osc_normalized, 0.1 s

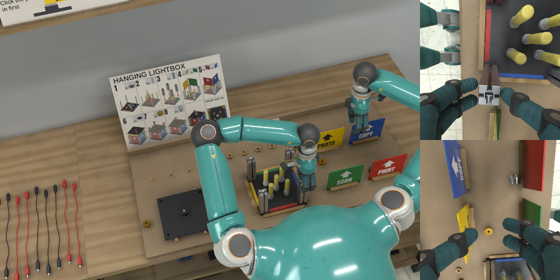R 453 -275 215, 0 0 -100, -100 3 0, 30, tips 0 -23 145, 12 23 146, -12 23 146. L 329 -57 139, -2 0 -100, 100 1 -2, 27, tips 0 21 146, 12 -23 146, -12 -23 147. Base. Camera -558 350 1549, 63 -8 -77, -22 -97 -8

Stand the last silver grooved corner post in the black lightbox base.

[-0.106, 0.041, -0.063, 0.000, 0.001, 0.015, 0.85, 0.000, 0.057, -0.021, 0.000, -0.047, -0.009, 0.000, -0.043, -0.015, 0.039, 0.110, 0.063, 0.000, 0.000, 0.000, 0.36, 0.000, 0.000, 0.000, 0.000, 0.013, 0.000, 0.000, 0.006, 0.000, 0.000, 0.000, 0.000]
